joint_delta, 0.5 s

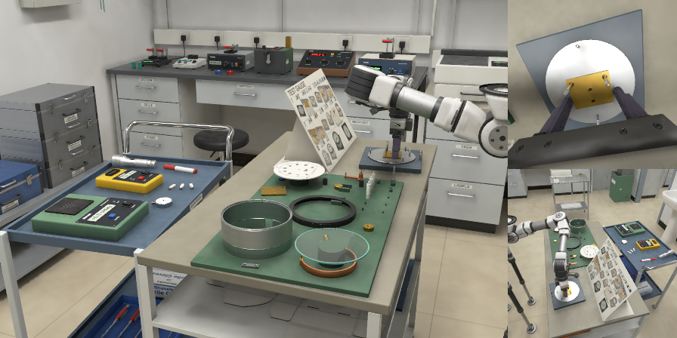R joints 3 105 99 105 78 78 -108, 529 -404 41, 0 0 -100, 6 -100 0, 78. Torso joints 617. Base. Camera 341 1399 632, 34 -87 -35, -93 -36 -2

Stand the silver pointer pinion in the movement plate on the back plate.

R454541442532452535537460 B500500500
